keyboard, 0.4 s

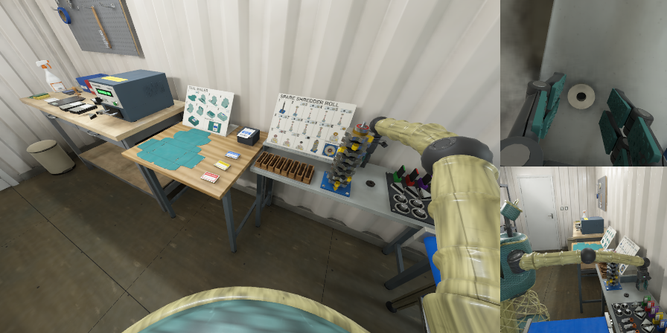R 656 618 778, -1 100 -1, -47 -1 -88, 54. Base. Camera 614, 0 65 76, 100 0 0

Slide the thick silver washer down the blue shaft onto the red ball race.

> f2
